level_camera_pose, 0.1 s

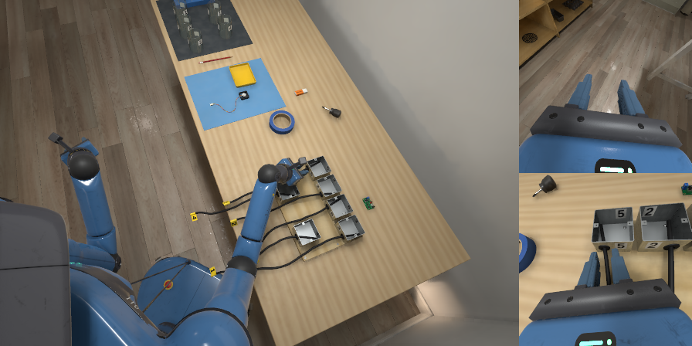R 230 993 470, 65 64 41, 53 0 -85, 24. L -581 886 488, -53 57 62, 76 0 65, 48. Base. Camera 1048, 6 91 41, 100 -6 0
R558748367565564541553500415024 L355722372447557562576500565048 B500500500

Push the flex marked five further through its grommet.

R558749368 L355721372
